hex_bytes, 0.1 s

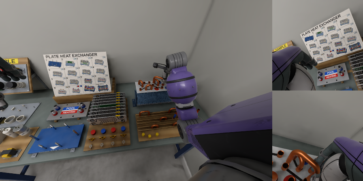R 179 379 478, -2 100 3, 30 -2 95, 3, tips 16 38 124, 24 58 125, 6 55 125, -10 38 58. L -322 165 179, 0 100 0, 45 0 -89, 96, tips 15 12 123, 21 -106 124, 4 -106 125, -13 -107 122. Base. Head -27 44. Camera 609, 0 70 72, 100 0 0

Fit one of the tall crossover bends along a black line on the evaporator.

7FA8028078117FB7E3FFF800800800800800800800800800800800800800800800800800800000800800800800800800800800800800800800800800800800800
